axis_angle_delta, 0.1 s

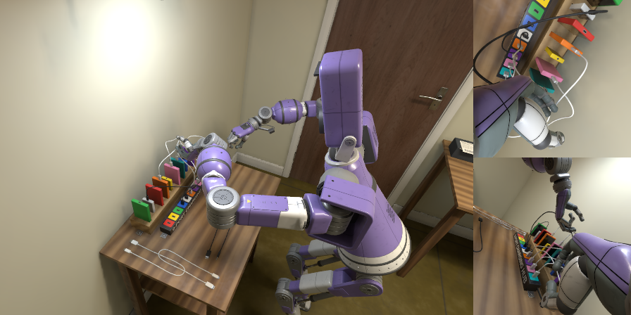R 533 -206 158, 28 37 -89, 44 77 46, 10, tips 17 30 106, 17 65 108, 7 44 74, -10 40 66. L 696 -3 276, 92 -39 0, -1 -2 100, 35, tips 15 -22 125, 24 -72 125, 6 -72 125, -10 -40 66. Base. Camera 175 797 1049, 24 -71 -66, -92 -38 8

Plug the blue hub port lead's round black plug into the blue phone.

right position: 0.0 0.0 0.0; gripper: 0.9; thumb: 0.0 0.0 0.0; index: 0.0 0.0 0.0; middle: 0.0 0.0 0.0; ring: 0.0 0.0 0.0
left position: -0.1 0.6 0.1; rotation: -0.69 -0.20 0.70 4.3; gripper: 3.5; thumb: 0.0 0.0 0.0; index: 0.0 0.0 0.0; middle: 0.0 0.0 0.0; ring: 0.0 0.0 0.0
base: 0.0 0.0 0.0
